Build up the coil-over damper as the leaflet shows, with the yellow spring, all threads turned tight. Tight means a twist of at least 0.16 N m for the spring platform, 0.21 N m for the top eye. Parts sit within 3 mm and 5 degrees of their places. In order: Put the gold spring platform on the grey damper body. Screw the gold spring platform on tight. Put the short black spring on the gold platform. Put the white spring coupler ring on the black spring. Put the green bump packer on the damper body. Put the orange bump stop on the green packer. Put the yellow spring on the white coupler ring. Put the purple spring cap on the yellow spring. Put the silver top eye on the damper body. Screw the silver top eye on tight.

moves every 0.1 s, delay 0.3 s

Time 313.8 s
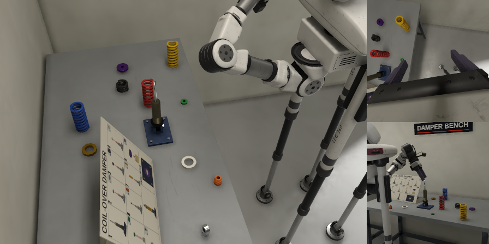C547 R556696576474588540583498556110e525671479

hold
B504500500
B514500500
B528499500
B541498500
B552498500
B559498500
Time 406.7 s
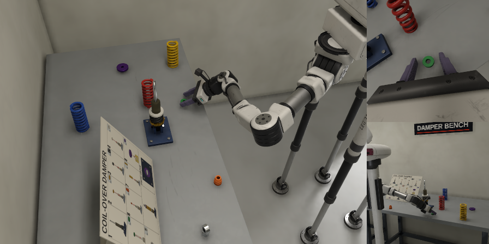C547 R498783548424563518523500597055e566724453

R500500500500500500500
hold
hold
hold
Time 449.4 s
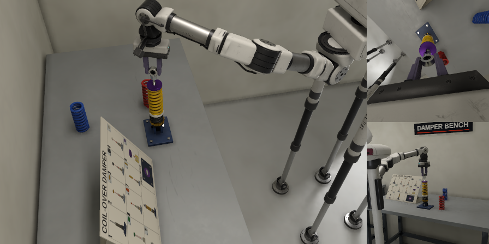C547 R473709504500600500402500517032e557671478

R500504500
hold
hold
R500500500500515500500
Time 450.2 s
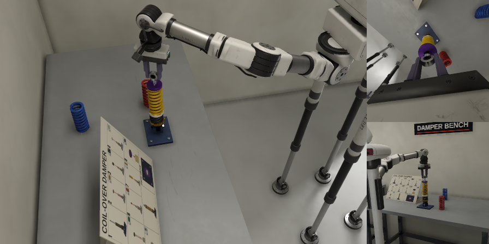C547 R473714504500600500405500532032e557672476

R499500500500552500500
R499500500500552500500
R499500500500551500500
R499500500500551500500
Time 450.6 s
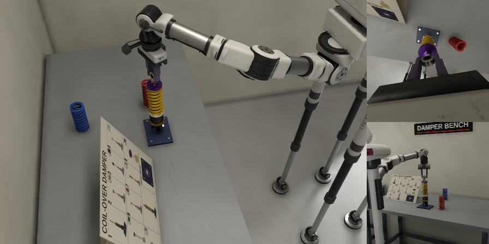C547 R473714504501600500449501586032e557675475

R499500500500552500500
R499500500500552500500
R499500500500552500500
R499500500500552501500
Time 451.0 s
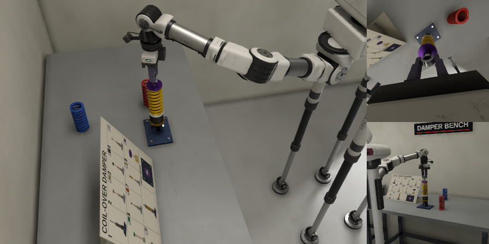C547 R473714504501600500523500597032e556677475

R499500500500550501500
R500500500500543500500
R500500500500533500514
R500500501500518500500
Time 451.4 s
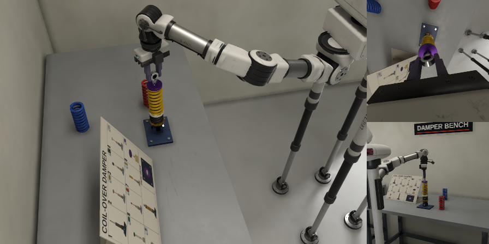C547 R473714504500600500585500553032e555679474

R500500501500506500500
hold
R500500500500498500500
R500500500500486500500
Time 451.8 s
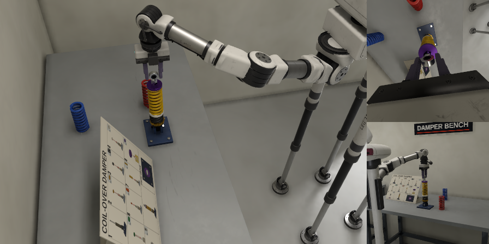C547 R473714504500600500599500516044e555680474

R500500500500472500500
R500500500500460500500
R500500499500454500500
R500500499500451500500
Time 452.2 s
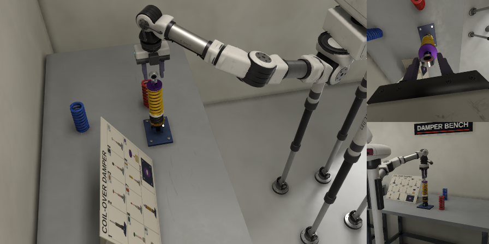C547 R473714504500600500595500530046e555680474

R500500500500451500500
R500500500500451500500
R500500500500452500500
R500500500500459500500
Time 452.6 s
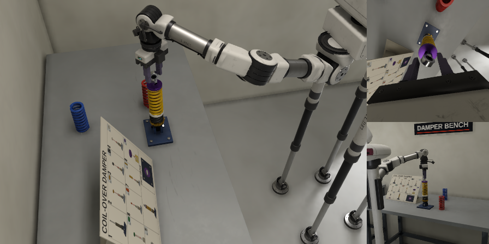C547 R473714504500600500555500583046e555678474

R500500500500469500460
R500500500500483500460
R500500500500494500460
hold
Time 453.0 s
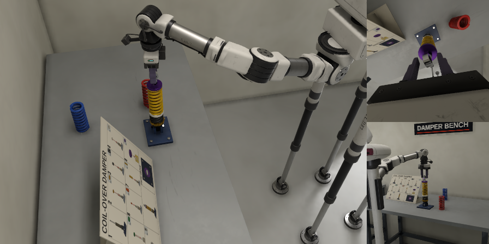C547 R473714504500600500494500600046e556677475

R500500500500500500465
hold
hold
hold
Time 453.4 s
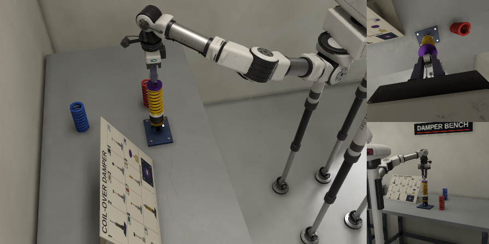C547 R473714504500600500483500599015e556676475

R500500500500503500500
R500500500500515500500
R500500500500528500500
R500500500500539500500
R500500500500546500500
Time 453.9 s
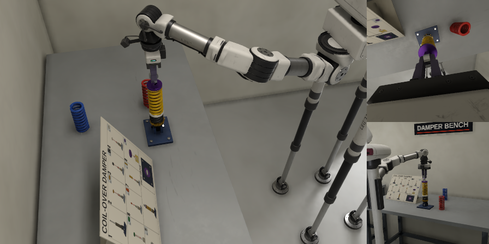C547 R473714504500600500485501599014e556676475

R500500500500549500500
R500500500500549500500
R500500500500549500500
R500500500500548500500
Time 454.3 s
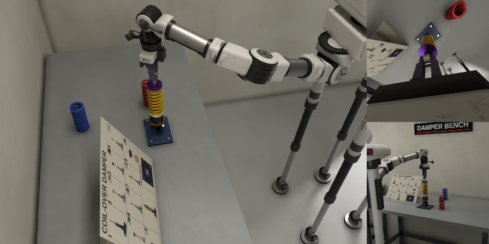C547 R473714504500600500529500596014e556678475

R500500500500541500500
R500500500500531500528
R500500500500517500500
R500500500500506500500
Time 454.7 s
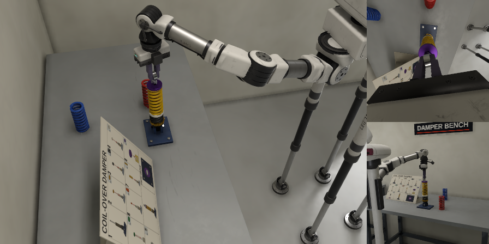C547 R473714504500600500590500544014e555679474

hold
hold
hold
hold
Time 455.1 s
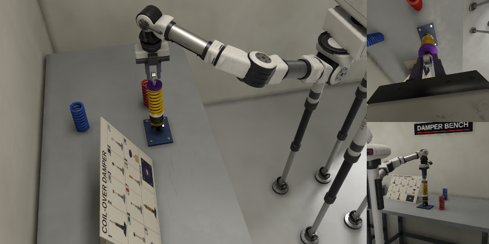C547 R473714504500600500599500516032e555680474

hold
R500500500500483500500
R500500499500465500500
R500500499500453500500
R501500500500446500500
R501500500500443500500
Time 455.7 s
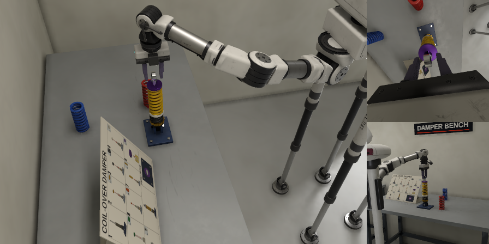C547 R473714504500600500597500525042e555680474

R500500500500442500500
R499500500500442500500
R500500500500442500500
R500500500500442500500
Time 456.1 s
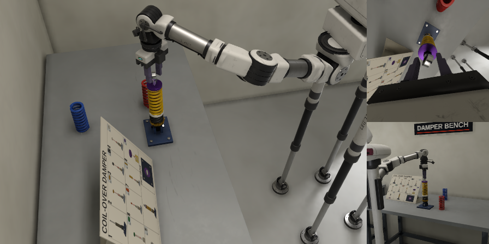C547 R473714504501600500552500585042e556678474

R500500500500442500500
R500499500500442500500
R500500500500442500500
R500500500500442500500
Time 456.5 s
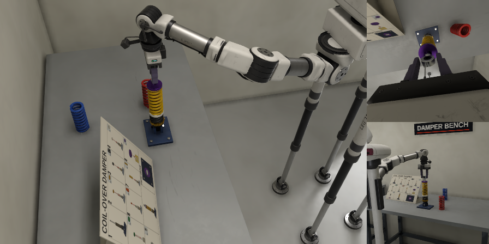C547 R473714504501600500469501595042e556676475

R500500500500444500500
R500499500500452500500
R500500500500464500460
R500500500500480500460
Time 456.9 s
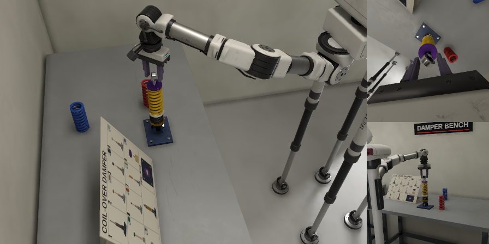C547 R473714504501600500407501538042e557673476

R500500500500493500460
hold
R500500500500500500468
hold
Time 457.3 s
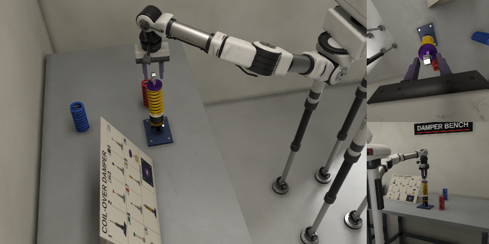C547 R473714504500600500401500485042e558671476

hold
hold
R500500500500503500500
R500500500500517500500
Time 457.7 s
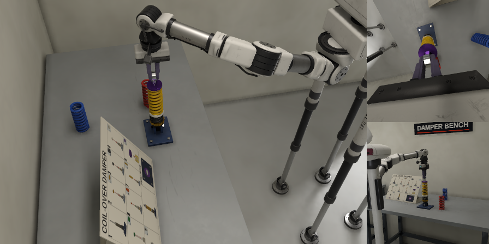C547 R473714504500600500401500484014e558671476

R500500500500533500500
R500500500500546500500
R500500500500554500500
R501500500500558500500
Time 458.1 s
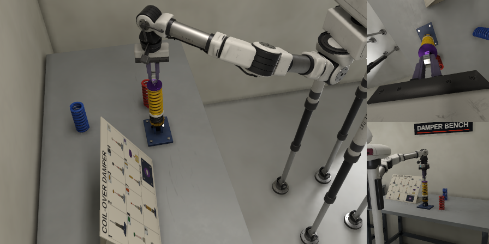C547 R473714504500600500400500501014e558672476

R501500500500558500500
R501500500500558500500
R501500500500558500500
R501500500500558500500
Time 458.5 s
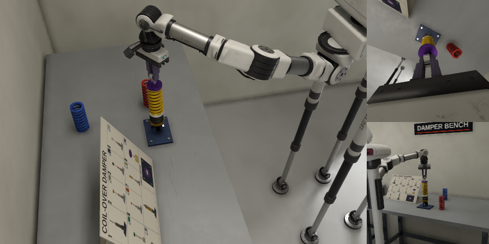C547 R473714504501600500431501572014e557674475

R501500500500558500500
R501500500500558500500
R501500499500558500500
R501500499500558500500
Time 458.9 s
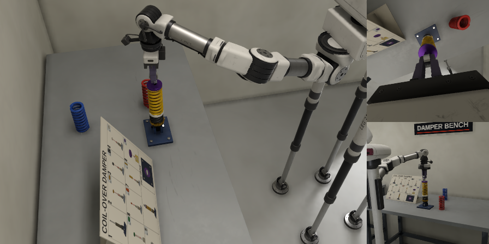C547 R473714504500600500510500599014e556677475

R501500499500556500500
R501500499500548500500
R501500499500537500528
R501500499500520500500
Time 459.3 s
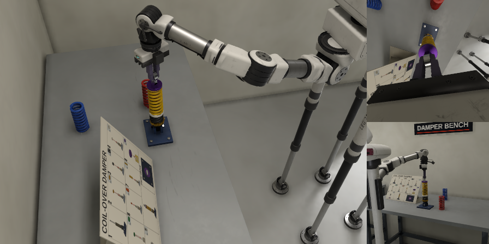C547 R473714504500600500582500557014e555679474

R501500499500507500500
hold
hold
hold
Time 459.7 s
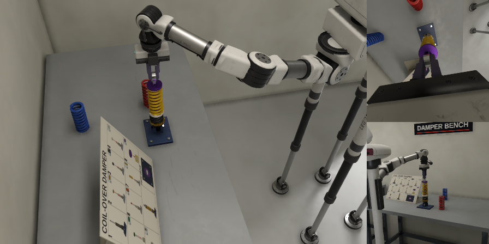C547 R473714504500600499599500516014e555680474

R499500500500497500500
R499500500500483500500
R500500500500466500500
R500500500500453500500
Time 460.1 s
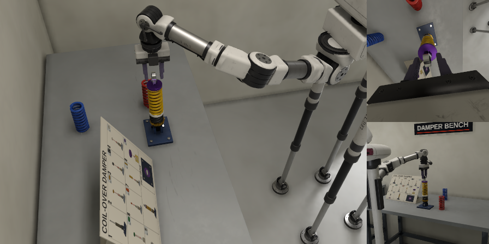C547 R473714504500600499599500516042e555680474

R500500500500446500500
R500500500500443500500
R500500500500442500500
R500500500500442500500
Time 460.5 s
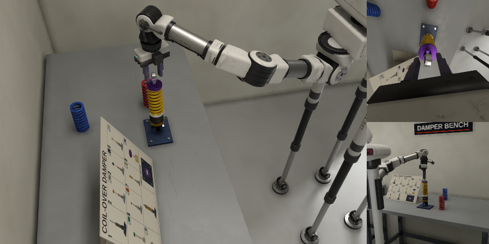C547 R473714504500600499576500565042e555679474

R500500500500442500500
R500500500500442500500
R500500500500442500500
R500500500500443500500
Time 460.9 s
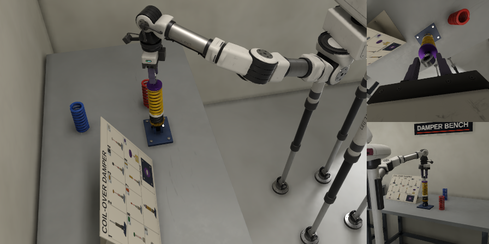C547 R473714504501600500501500600042e556677475

R500500500500443500500
R500500500500442500500
R500500500500443500500
R500499500500452500500
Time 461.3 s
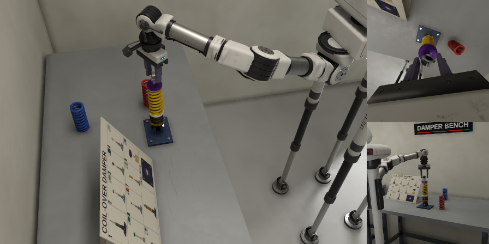C547 R473714504501600500425501566042e557675475

R500500500500464500460
R500500500500480500460
R500500500500493500460
R500500500500499500466
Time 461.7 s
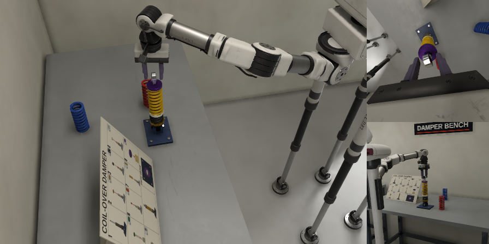C547 R473714504500600500400500496042e558672476

hold
hold
R500500500500503500500
R500500500500517500500
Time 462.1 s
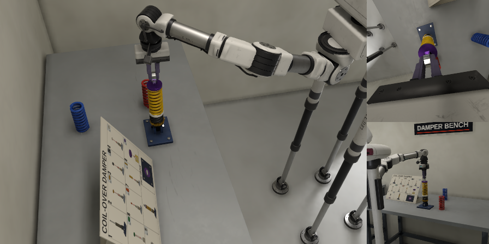C547 R473714504500600500401500484014e558672476

R500500500500533500500
R500500500500546500500
R500500500500554500500
R501500500500557500500
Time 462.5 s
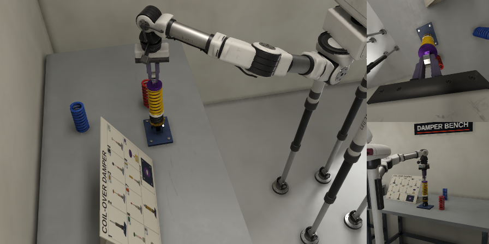C547 R473714504500600500400500501014e558672476

R501500500500558500500
R501500500500558500500
R501500500500558500500
R501500500500558500500
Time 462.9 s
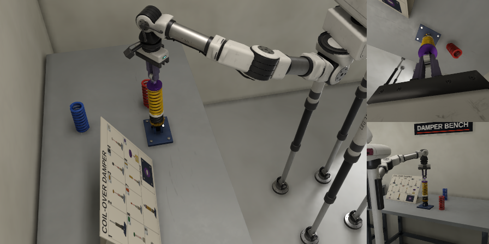C547 R473714504501600500431501572014e557675475

R501500500500558500500
R501500499500558500500
R501500499500558500500
R501500499500558500500
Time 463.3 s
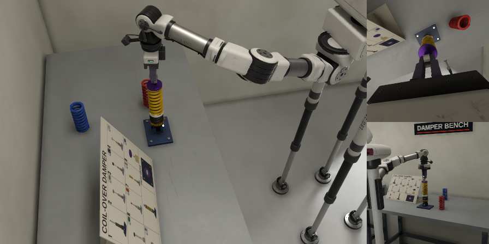C547 R473714504501600499510500600014e556677475

R501500499500556500500
R501500499500548500500
R501500499500537500528
R501500499500521500500
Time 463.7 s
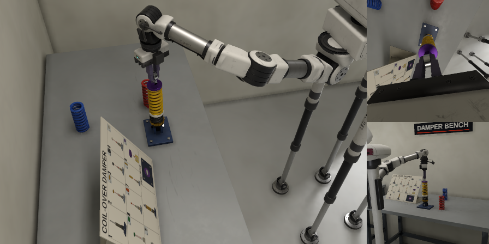C547 R473714504500600499582500557014e555679474

hold
hold
hold
hold
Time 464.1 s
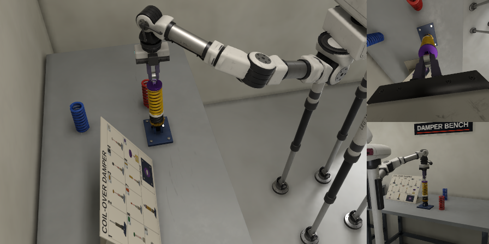C547 R473714504500600499599500516014e555680474

hold
hold
hold
hold
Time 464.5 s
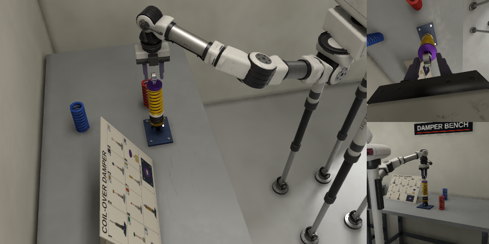C547 R473714504500600499599500516042e555680474

R499500500500483500500
R499500500500465500500
R500500500500453500500
R501500500500446500500
R500500500500443500500
R500500500500442500500
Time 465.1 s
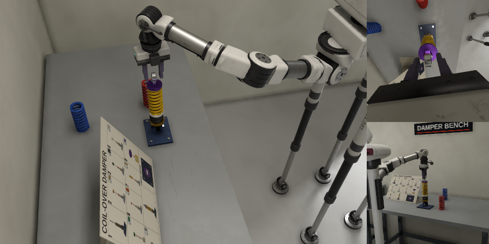C547 R473714504500600499592500540042e555680474

R500500500500442500500
R500500500500442500500
R500500500500442500500
R500500500500442500500
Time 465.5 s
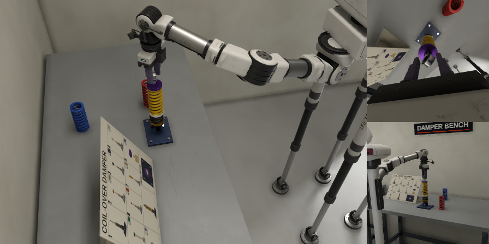C547 R473714504501600499533500595042e555678474

R500500500500442500500
R500500500500442500500
R500500500500443500500
R500500500500444500500
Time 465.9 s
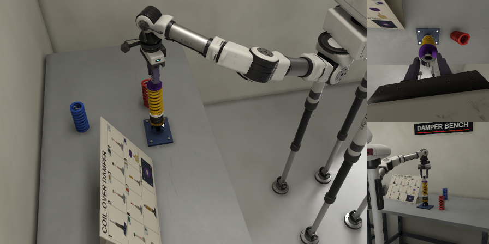C547 R473715504501600500449501586042e556676475

R500500500500452500500
R500500500500463500460
R500500500500480500460
R500500500500493500460
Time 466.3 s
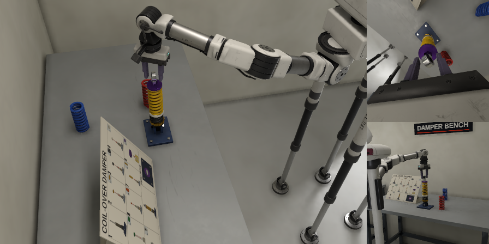C547 R473715504501600500402501519042e557673475

hold
R500500500500500500466
hold
hold
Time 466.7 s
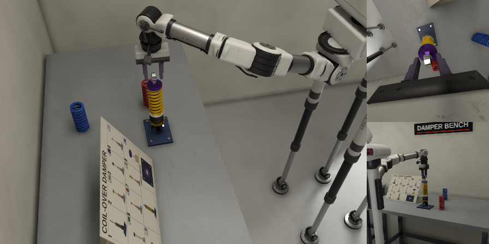C547 R473715504500600500401500484034e558672476

hold
R500500500500503500500
R500500500500517500500
R500500500500533500500
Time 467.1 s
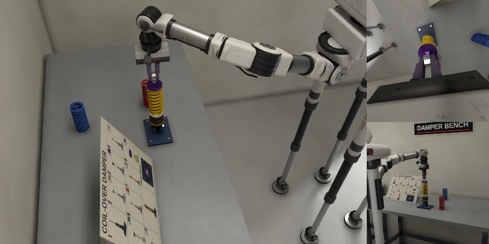C547 R473715504500600500401500483014e558672476

R500500500500546500500
R500500500500554500500
R500500500500558500500
R500500500500558500500
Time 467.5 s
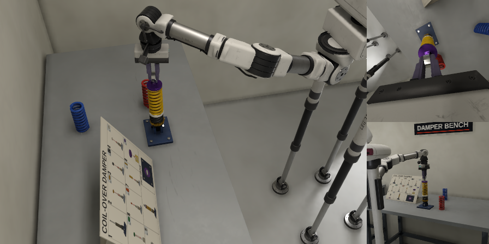C547 R473715504501600500400501508014e557673476

R501500500500558500500
R501500500500558501500
R501500500500558500500
R501500500500558500500
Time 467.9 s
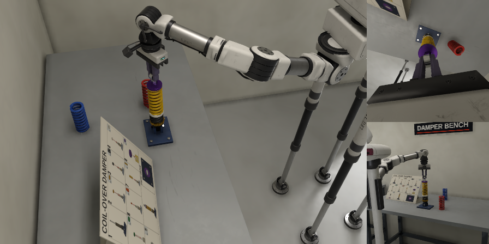C547 R473715504501600500439501579014e556676475

R501500499500558500500
R501500499500558500500
R501500499500558500500
R501500499500556500500
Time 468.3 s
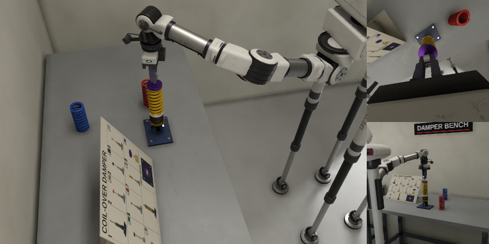C547 R473715504500600500521500598014e556678474

R501500499500548500500
R501500499500537500528
R500500499500520500500
R500500499500507500500
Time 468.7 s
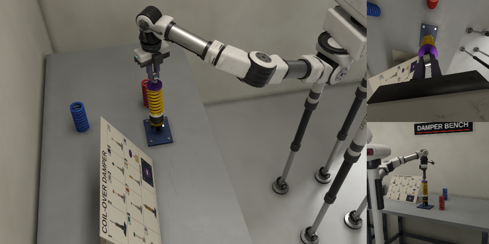C547 R473715504500600499587500549014e555680474

hold
hold
R500500500
R500500500500497500500
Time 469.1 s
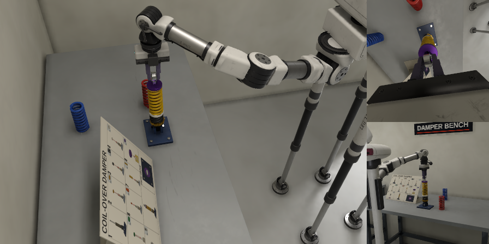C547 R473715504500600499599500516028e555681474

R500500500500483500500
R500500500500467500500
R500500500500453500500
R500499500500446500500
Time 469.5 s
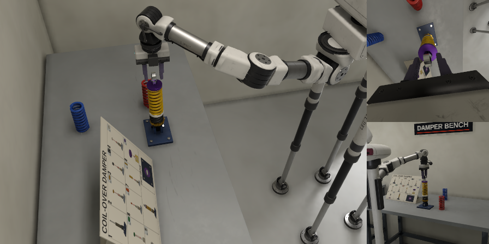C547 R473715504500600500599500517042e555681474

R500500500500443500500
R500500500500442500500
R500500500500442500500
R500500500500442500500
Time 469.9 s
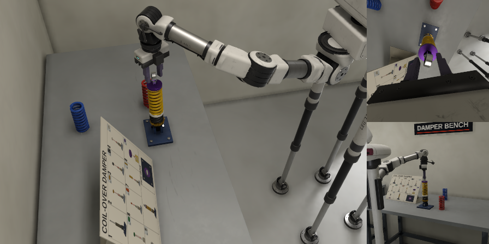C547 R473715504500600499569500572042e555679474

R500500500500442500500
R500500500500442500500
R500500500500442500500
R500500500500442500500
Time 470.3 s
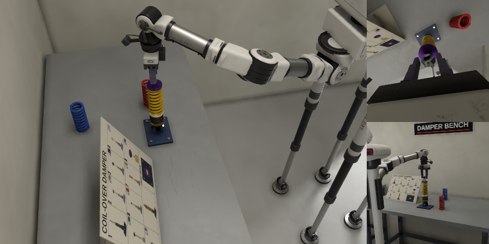C547 R473715504501600499501501600042e556677475

R500500500500442500500
R500500500500444500500
R500500500500452500500
R500499500500464500460
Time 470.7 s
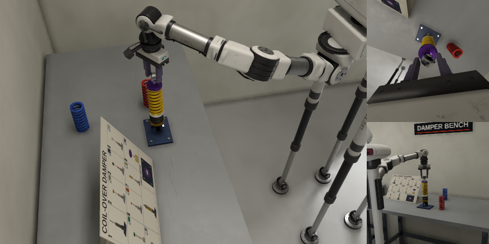C547 R473715504501600500418501557042e557675475

R500500500500480500460
R500500500500493500460
hold
R500500500500500500460
